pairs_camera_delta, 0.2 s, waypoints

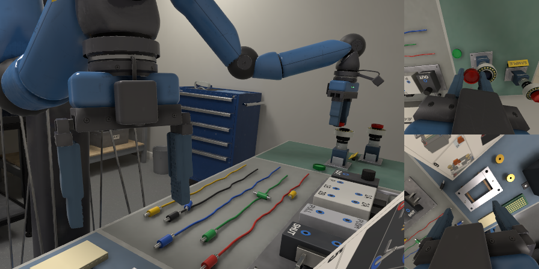R -70 65 295, 3 99 11, -88 8 -47, 94. L 421 -41 921, -8 97 21, 77 -7 64, 36. Base. Camera 273, 7 -98 -21

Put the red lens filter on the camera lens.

R: position x=+0 y=+0 z=+0 | L: position x=+28 y=-5 z=+16 rotation rx=+2.0 ry=-22.1 rz=-5.2 grip=-10 | base forward=+0 left=+0 turn_left=+0.0
